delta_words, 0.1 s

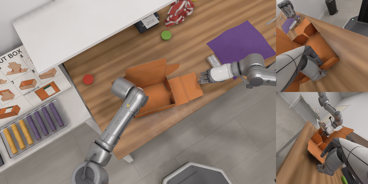R 285 1076 419, -37 91 17, -91 -32 -27, 16, tips 15 28 134, 16 74 136, 7 47 80, -11 43 72. L -68 1100 318, -40 92 -4, -87 -39 -28, 0, tips 16 -38 134, 18 -59 134, 7 -48 68, -11 -46 61. Base. Camera 1136, -3 95 32, 100 3 0

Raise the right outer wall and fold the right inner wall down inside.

R right 18 down 16 away 5 tipaway 3 cw 1 tipright 2t500500500i500501500m500500499r500500500 L left 1 down 3 tipnear 1 tipleft 2t498471489i507535479m500500500r500500500 B500500500
